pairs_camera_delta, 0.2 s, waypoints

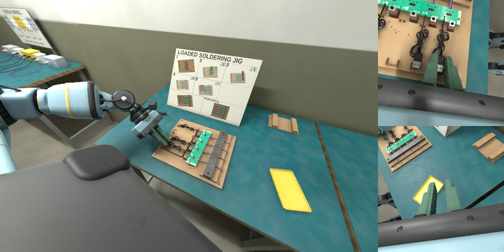R 441 62 263, -48 3 88, 78 -45 44, 17. L -94 61 504, 65 71 28, -43 64 -63, 13. Base. Head 36 45. Camera 448, 0 -70 -71

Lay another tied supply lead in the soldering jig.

R: position x=+0 y=+0 z=+0 rotation rx=-0.1 ry=+0.1 rz=+0.1 | L: position x=+0 y=+3 z=+3 rotation rx=-0.2 ry=-0.2 rz=-0.7 grip=-13 | base forward=+0 left=+0 turn_left=+0.0
